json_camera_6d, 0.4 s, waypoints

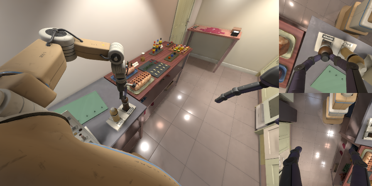R 324 49 277, 0 67 75, -87 -37 33, 126, tips 0 -74 146, 0 74 147. L -105 24 647, 0 66 75, -21 73 -65, 21, tips 0 19 146, 0 -19 147. Base. Head 30 48. Camera 678, 0 -67 -75
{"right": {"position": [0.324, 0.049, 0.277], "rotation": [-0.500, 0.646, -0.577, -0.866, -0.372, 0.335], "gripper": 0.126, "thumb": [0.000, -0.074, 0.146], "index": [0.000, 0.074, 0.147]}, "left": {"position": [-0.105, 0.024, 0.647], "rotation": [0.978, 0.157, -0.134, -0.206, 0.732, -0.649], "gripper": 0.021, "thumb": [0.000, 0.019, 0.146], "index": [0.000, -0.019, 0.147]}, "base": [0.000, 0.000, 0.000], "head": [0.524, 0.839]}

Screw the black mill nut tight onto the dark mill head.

{"right": {"position": [0.324, 0.049, 0.278], "rotation": [-0.500, 0.646, -0.577, -0.866, -0.373, 0.334], "gripper": 0.126, "thumb": [0.000, -0.074, 0.146], "index": [0.000, 0.074, 0.147]}, "left": {"position": [-0.105, 0.025, 0.647], "rotation": [0.763, 0.485, -0.427, -0.647, 0.570, -0.507], "gripper": 0.001, "thumb": [0.000, -0.013, 0.128], "index": [0.000, 0.025, 0.117]}, "base": [0.000, 0.000, -0.001], "head": [0.523, 0.839]}
